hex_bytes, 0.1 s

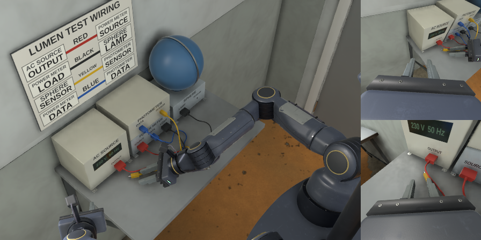R -122 1109 761, -83 56 4, 4 -1 100, 31. L -264 979 566, -19 57 80, 97 0 24, 31. Base. Camera 1138, 0 74 68, 100 0 0

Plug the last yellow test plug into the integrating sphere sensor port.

7FB829825800800800B80800800800800800800B80800800800
